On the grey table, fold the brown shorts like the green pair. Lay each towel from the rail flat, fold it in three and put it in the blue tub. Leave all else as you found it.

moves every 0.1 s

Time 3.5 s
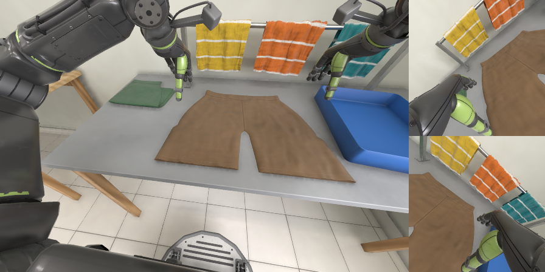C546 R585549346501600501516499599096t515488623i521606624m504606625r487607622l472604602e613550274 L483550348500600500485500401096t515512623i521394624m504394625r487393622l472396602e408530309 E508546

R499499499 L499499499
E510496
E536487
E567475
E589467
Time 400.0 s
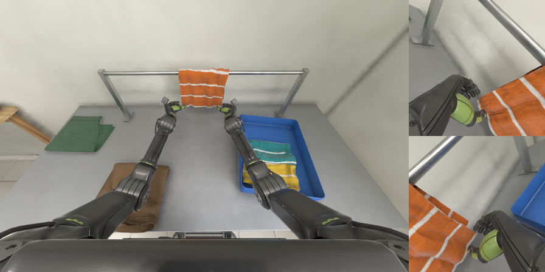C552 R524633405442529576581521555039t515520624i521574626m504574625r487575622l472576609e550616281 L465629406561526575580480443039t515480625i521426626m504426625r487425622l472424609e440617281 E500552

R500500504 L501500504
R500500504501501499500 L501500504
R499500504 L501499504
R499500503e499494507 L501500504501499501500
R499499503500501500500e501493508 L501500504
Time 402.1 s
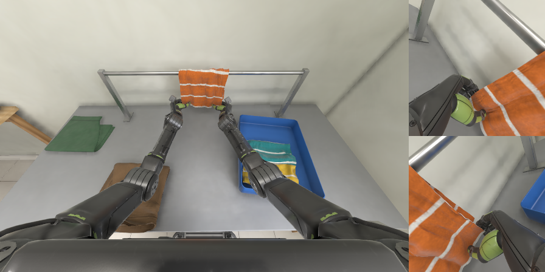C552 R519634411444528578583519553036t515521624i521572626m504573625r487574622l472575609e546610288 L471630412559525577581482444036t515478625i521427626m504427625r487427622l472425609e447612287 E500552

Rt500501500m500499500r500496500l500497500 Lt500497500i500502500r500503500l500502500
Rt500505499i500496499m500498499 Lt500495499i500503499m500501500r500505500l501504500
Rt500500501i500497500m500499500r500499500l501499500 Lt500499500i500502500r500501500l501502500
Rt500503500i500494500m500495500r500495500l501495500 Lt500496500i500505500m500505500r500505500l500505500
Rt500503500i500496500
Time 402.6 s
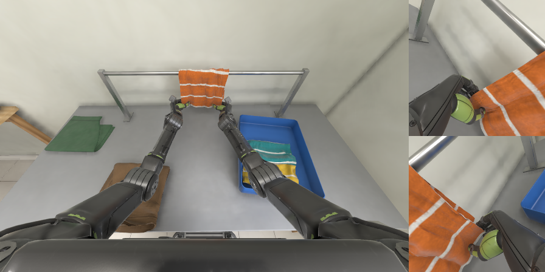C552 R519634411444528578583519553028t515525624i521566626m504569625r487567622l473569609e546610288 L471630412559525577581482444027t515473624i521432625m504430625r487433622l472431609e447612287 E500552

Rt500505500m500495500 Li500504500m500505500
Rt500502500i500498500m500500499r500495500l500495500 Li500501500m500501500r500503500l500503500
Rt501508498i500494499m500498499l500495500 Lt501491498i500505499m500502500r500503500l500503500
Rt500501500i500499500m500499500r500497500l500497500 Lt501483495i500509498m500504499r500503500l500503500
Rt500506499i500498499m500498500r500498500l500498500 Lt502480493i499511497m500505498
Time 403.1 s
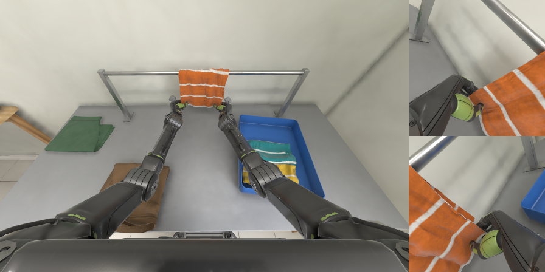C552 R519634411444528578583519553018t516531624i521562625m504566625r487561622l473563609e546610288 L471630412559525577581482444007t516460621i521441624m504435625r487438622l472436609e447612287 E500552

Rt499501501i500498501m500497501 Lt501485495m500505499r500502500l500502500
Rt500502501m500496501 Li500505498m500504499r500502500l500502500
Rt500501501m500496501 Lr500503500l500503500
Rt500502499i500497499m500499499r500495500l500495500 Lt501492497i500507498m500502499
Rt500503500i500496500m500497500r500497500l500497500 Lm500502500r500502500l501502500
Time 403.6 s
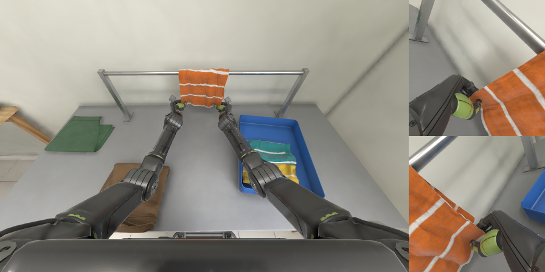C552 R519634411444528578583519553010t515534624i521558625m504562625r487558622l472560610e546610288 L471630412559525577581482444000t516455620i521441624m504440623r487441622l472439609e447612287 E500552

Rt500505500i500494500m500495500r500495500l500494500 Li499508498r500502500
Rt500503500i500495500r500495500l500494500 Lt501492497l500501500
Rt500504500i500493499m500494500r500495500l500494500 Lt501491497i500509498m500502500l500502500
Rt500504500i500494499m500494500r500494500l500494500 Lt501490496i500509497r500501500
Ri500495499m500494500r500494500l500495500 Li500510497m500502500r500502500l500502500
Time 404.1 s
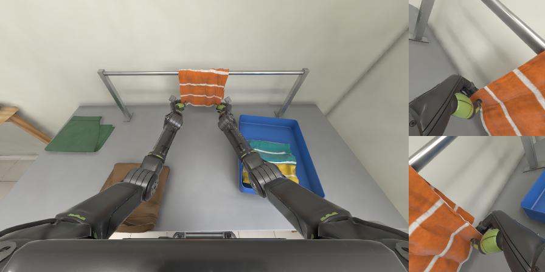C552 R519634411444528578583519553000t515538625i521552626m504553626r487550622l472551610e546610288 L471630412559525577581482444000t516455621i521442625m504442624r487443622l473442609e447612287 E500552

Rt500506500i500495499m500494500 Lt501489496m500503500l500502500
Rt500508499m500494499 Li499511496m500502499r500502500
Rt500510497i499493498m500497498 Lm500502499
Rt501520493i498489496m500494497 Lt501489495i499512496m500503499r500502500l500501500
Rt502527489i498485494m501492496
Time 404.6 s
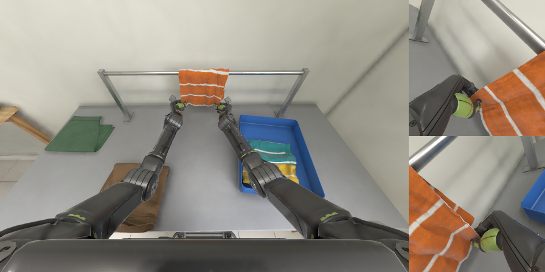C552 R519634411444528578583519553000t515539626i521551626m503551626r487547622l472549610e546610288 L471630412559525577581482444000t516454621i521442625m504443624r487446622l472444609e447612287 E500552

hold
Lt502488495l500501500
hold
Li499512496
hold
Lr500501500
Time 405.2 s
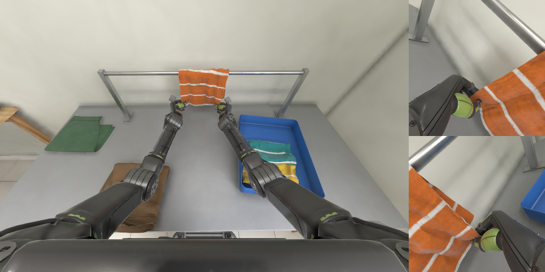C552 R519634411444528578583519553000t514540625i525547625m504551626r487547622l472549610e546610288 L471630412559525577581482444000t516454621i522442626m504443624r487447622l472445609e447612287 E500552

Lm500503499l500501500
hold
R501498496 L499498496t502487495
R501498491 L499498491i498513496
R501497484501499500500e513510491 L499497484
R501494478e519513486 L499495477499501500500i499514495m501504499r500501500
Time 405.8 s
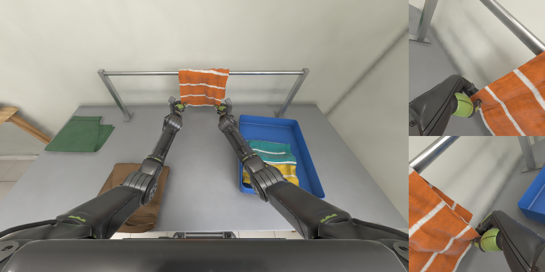C552 R519634408443528578582519553000t514540625i525547625m504551626r487547622l472549610e549612285 L471630409559525577581482444000t515455622i521442626m504444624r487448622l472446609e446615283 E500552

R502492474501499501500e519514482 L498492473t502486494l500501500
R502488472501498501500 L497488472499502500500e478511482
R502484472500498501500 L497484472499502500500m500504498r500501500e469507486
R502479473499498501500 L498481472499502499500e464502490
R502476475499498500500 L498479475499502499500e467499493
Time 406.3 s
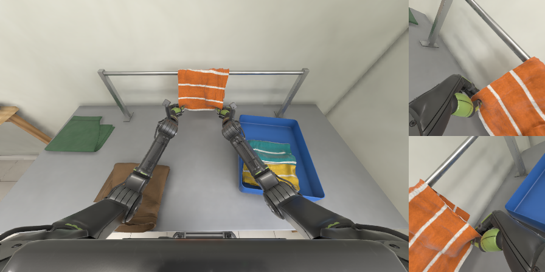C552 R520626393441527576581520555000t514540625i525547625m504551626r487547622l472549610e560620275 L469623394561527575579480443000t515454622i522443626m504444624r487449622l472447609e432620274 E500552

R502474478499498500500 L498476478499502499500e476498495
R502474481499498501500e518498497 L499475481499502499500e484498496
R502472483e517496500 L499472483499502500500e488497499
R502470485500499500500 L499471485e490497501
R501468486499498500500 L499469486499501500500e491496504
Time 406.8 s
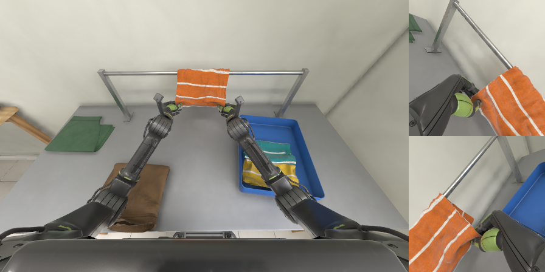C552 R521612383439528574579522557000t514540625i525547625m504551626r487547622l472549610e568619272 L468609384563528573578479441000t515454622i522443626m504444624r487449622l472447609e422620272 E500552

R501467487 L499468487499501499500e492494506
R501467488499499501500 L499467488499501499500
R501466490499499501500 L499467490
R501466491499499500500 L500468491499501500500
R501467492499499500500 L500468491
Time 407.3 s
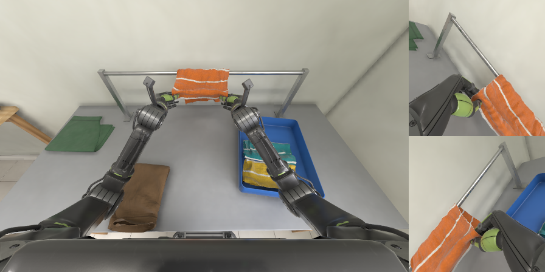C552 R521594377437529572578524558000t514540625i525547625m504551626r487547622l472549610e571616277 L468592378564529571576476440000t515454622i522443626m504444624r487449622l472447609e420616277 E500552

R501467492e501489515 L499468492e497489515
R500466492e501487516 L500467493499501500500e497487517
R500466493499500500500 L500467493e500487517
R500466494 L500467493e502487517
R501466494 L500467494e503485518
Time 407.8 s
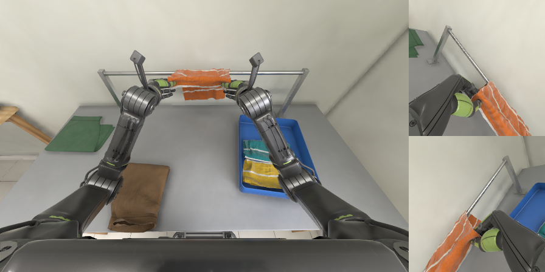C552 R521576374437530572578525558000t514540625i525547625m504551626r487547622l472549610e570609286 L468575374565530570576476440000t515454622i522443626m504444624r487449622l472447609e420609285 E500552

R501466494 L500467494499500500500e504483519
R500466494499500500500 L500467494e505482520
R500466495e497478520 L500467495e501479520
R500466495e500475520 L500467495499500500500e498476520
R500466495499499499500 L500467495e501475519
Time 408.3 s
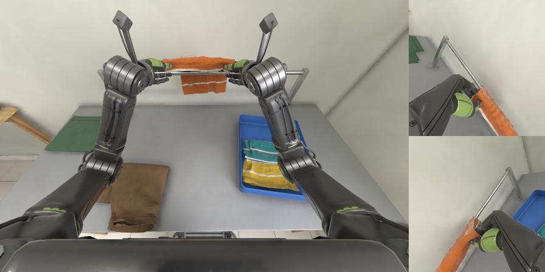C552 R521558371437530571578526558000t514540625i525547625m504551626r487547622l472549610e568598296 L468557371565531569576474440000t515454622i522443626m504444624r487449622l472447609e421598296 E500552

R501466496 L500467496e505477517
R501466496500500500500e497474516 L500466496e506477516
R500466496e504470515 L500466496e506476516
R500466496e503470514 L500466496e506475515
R501466496e497472513 L501467496e506474514
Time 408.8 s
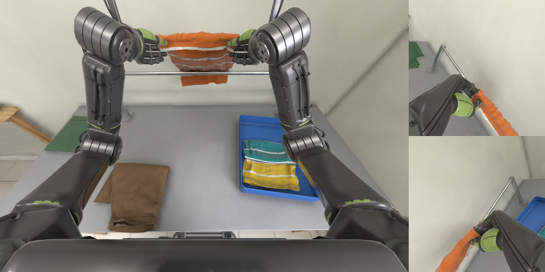C552 R521540369437531571577526558000t514540625i525547625m504551626r487547622l472549610e568583305 L468539370565531569576474440000t515454622i522443626m504444624r487449622l472447609e424585305 E500552

R500466496e499472511 L500467496
R500466496e503466510 L500466497
R500466497e503468508 L500466497
R501466497e498469507 L500467497
R500467497e501468505 L500467497
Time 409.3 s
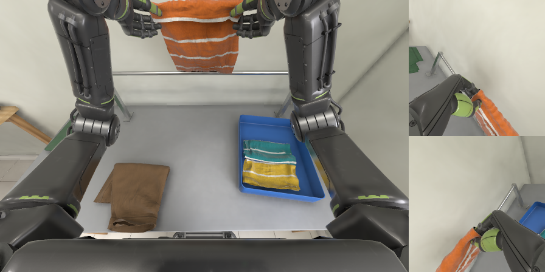C552 R521521368437531571577526558000t514540625i525547625m504551626r487547622l472549610e568565310 L468521369565531569576474440000t515454622i522443626m504444624r487449622l472447609e427570311 E500552

R500470497e503470503 L500470497e498470505
R501474498e501476502 L500474497e492473502
R500481498 L500481498
R500487498 L500487498
R500494499
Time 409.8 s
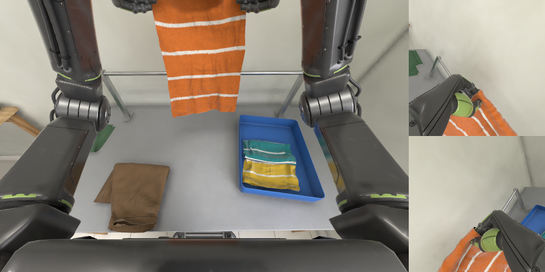C552 R521509368437531571577526558000t514540625i525547625m504551626r487547622l472549610e568554311 L468509368565531569576474440000t515454622i522443626m504444624r487449622l472447609e426558313 E500552

L500498499
hold
hold
B498500500
B488502500
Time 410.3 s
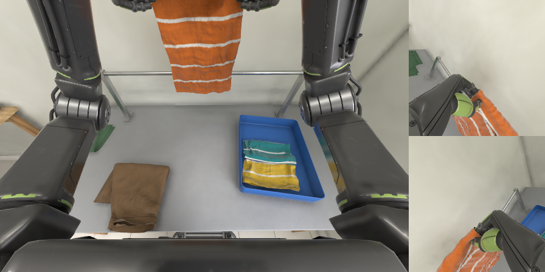C552 R521509368436531571577526558000t514540625i525547625m504551626r487547622l472549610e568554311 L468509368565531569576474440000t515454622i522443626m504444624r487449622l472447609e426558312 E500552

B473506500
B460509500
B455510500
B459510500
B472507500
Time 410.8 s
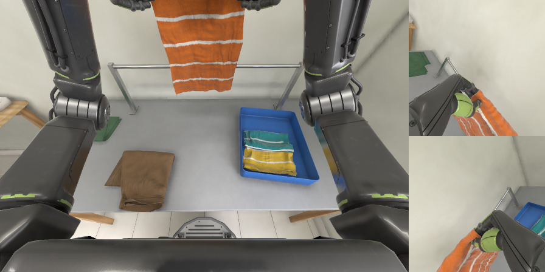C552 R521508366436530571577526558000t514540625i525547625m504551626r487547622l472549610e568554313 L468508367565530569576475440000t515454622i522443626m504444624r487449622l472447609e427557315 E500552

B488503500
hold
R505505512499500500500
hold
hold
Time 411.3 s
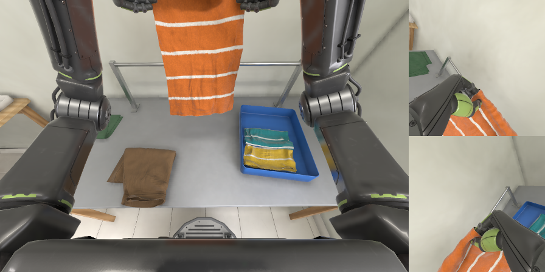C553 R521510368437532570577527558000t514540625i525547625m504551626r487547622l472549610e567554309 L468510369565532569576474440000t515454622i522443626m504444624r487449622l472447609e426558311 E500552

hold
hold
hold
hold
hold
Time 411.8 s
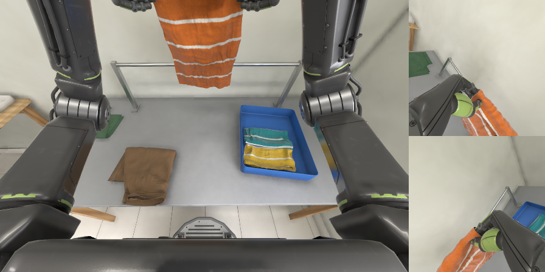C552 R521509368437531571577526558000t514540625i525547625m504551626r487547622l472549610e568554312 L468509368565531569576474440000t515454622i522443626m504444624r487449622l472447609e426558313 E500552

hold
R501500500 L501500500
R501502504500500500500 L501501504500500500500
R502505510499500500500 L502505510499500500500
R503508515498500500500 L502508515498500500500
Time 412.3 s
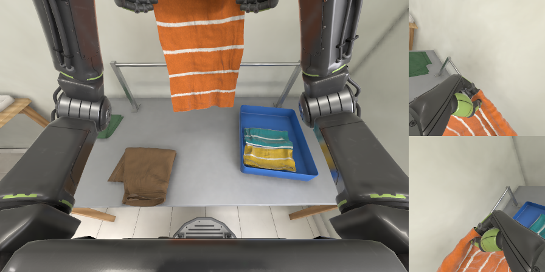C552 R521511371437532570577526558000t514540625i525547625m504551626r487547622l472549610e568555311 L468511371565532569576474440000t515454622i522443626m504444624r487449622l472447609e427559313 E500552

R504511519497500500500 L503511518497500500500
R504512519 L503512519
R504512518498500500500 L503512519498500500500
R504512518498501500500 L503512518497500500500
R503512517498500500500 L502512517e496501499
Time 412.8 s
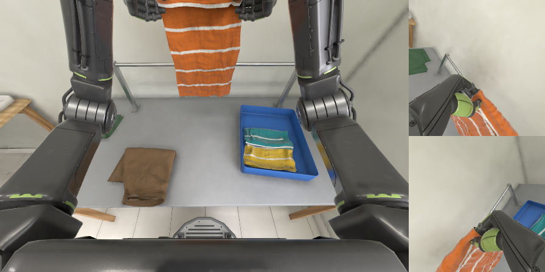C552 R523518382437535569577529556000t514540625i525547625m504551626r487547622l472549610e568558311 L470518382566535567576471441000t515454622i522443626m504444624r487449622l472447609e429561313 E500552

R503513517498500500500 L502513517498499500500e490498498
R503513517498500501500 L501514517497499500500
R502514517497500500500 L501514517
R502514516 L502514516498500500500
R502514516498501500500 L502514516497500500500
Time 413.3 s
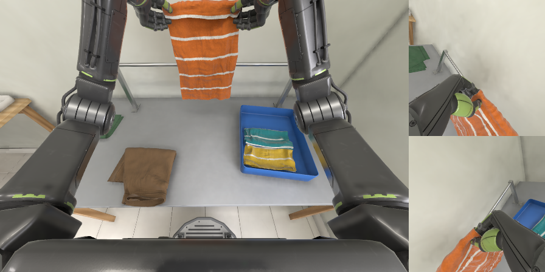C552 R525526392436538567577532555000t514540625i525547625m504551626r487547622l472549610e567561311 L471526392565538566576468443000t515454622i522443626m504444624r487449622l472447609e428561312 E500552

R502515515498501501500 L502515515498500500500
R502515514498500500500e500502500 L501516515498500500500
R502516514498500500500 L501516515498500500500
R502516515498500500500 L501516514498500500500
R502516514498500500500 L501517513498500500500
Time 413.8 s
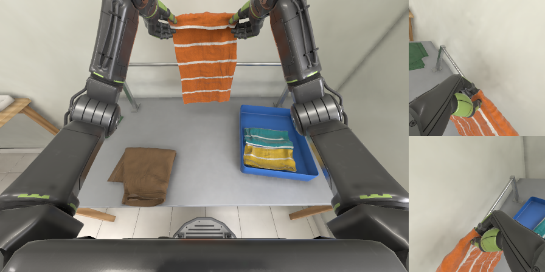C552 R526535401436541565577534554000t514540625i525547625m504551626r487547622l472549610e566562311 L472536402565541564576466445000t515454622i522443626m504444624r487449622l472447609e430563313 E500552

R502517514497500500500 L501517513498500500500
R501518513 L501517513498499500500
R501518512498500500500 L500518513498499500500
R501517511498501500500 L500517512498500500500
R500514510498500500500 L501515510498500500500
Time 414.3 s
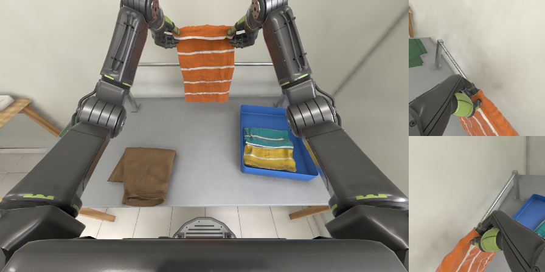C552 R527546409436544563577537552000t514540625i525547625m504551626r487547622l472549610e564564311 L473546410565544562576463446000t515454622i522443626m504444624r487449622l472447609e433564313 E500552

R500511507 L500511506498500500500
R501507504499500500500 L500508503
R501503501 L500503501
hold
hold
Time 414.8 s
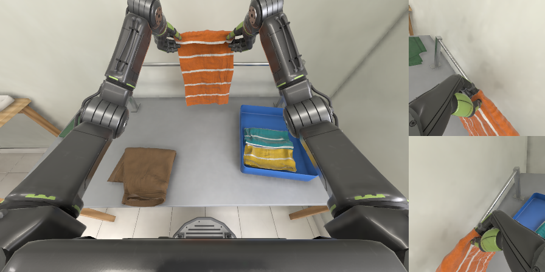C552 R527550412436545562577538551000t514540625i525547625m504551626r487547622l472549610e563564311 L473550412565545561576462447000t515454622i522443626m504445624r487449622l472447609e435565313 E500552

hold
R500499498
hold
L499499498
L498499497
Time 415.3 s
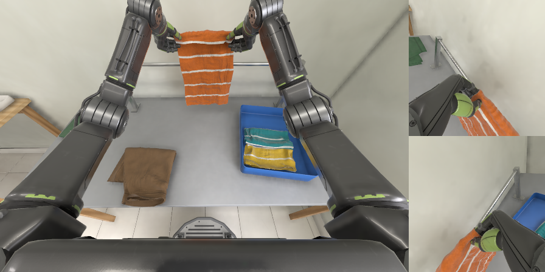C552 R527550412436545562577538551000t514540625i525547625m504551626r487547622l472549610e563564311 L473550412565545561576462447000t515454622i522443626m504445624r487449622l472447609e435565313 E500552

hold
hold
hold
hold
R500504499 L500504499
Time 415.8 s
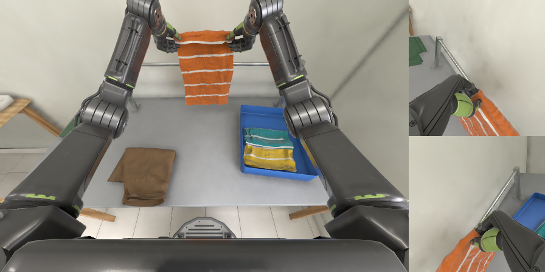C552 R527550412436545562577538551000t514540625i525547625m504551626r487547622l472549610e563564311 L473550412565545561576462447000t515454622i522443626m504445624r487449622l472447609e434565313 E500552

R500511499 L500510499499500500500e499503499
R500518499499500500500 L500517500e496506498
R500522499498500500500 L500522500499500500500e498510498
R500526499 L500527499498500500500
R500527499498500500500 L501527498498500500500
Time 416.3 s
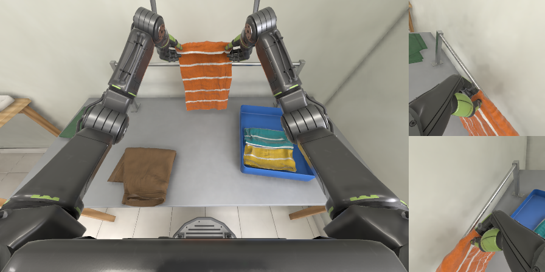C552 R527561412436546562577539550000t514540625i525547625m504551626r487547622l472549610e563570309 L473561413565547560576461448000t515454622i522443626m504445624r487449622l472447609e433570311 E500552

R500527495497500500500e503513496 L501527495497500500500
R500526491497500500500e505514495 L500526491497500500500
R501525485497500500500e506517494 L500525485497500500500
R500524480496500500500e507519492 L500524480496500500500
R500523478496500500500e507519491 L499523478496500500500
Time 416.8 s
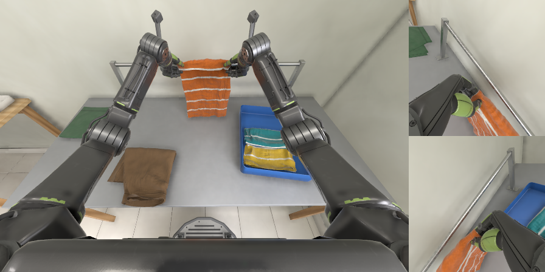C552 R527577407436550559577542548000t514540625i525547625m504551626r487547622l472549610e567580306 L473577407565550557576458451000t515454622i522443626m504445624r487449622l472447609e430581308 E500552

R500522478496500500500e507518491 L500522478496500500500
R500521478496500499500e507516491 L500520478496500500500
R500520478496501499500 L500520477496500501500
R500518476496501499500 L500518476497499501500
R500518475496500499500 L499518475497499501500
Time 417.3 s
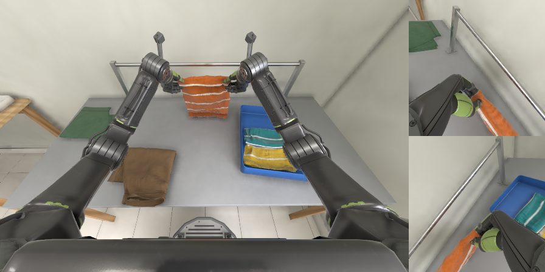C552 R526589395438555556578545544000t514540625i525547625m504551626r487547622l472549610e571590300 L473589395564555554577455454000t515454622i522443626m504445624r487449622l472447609e426591302 E500552

R500517474497500499500 L500517474496500501500
R500517474496501500500 L500517474496500500500
R501517474496501500500 L500516474496499500500
R501517474496500499500e509511489 L500516474496499501500e492511489
R500516474496500499500 L500516475496500501500
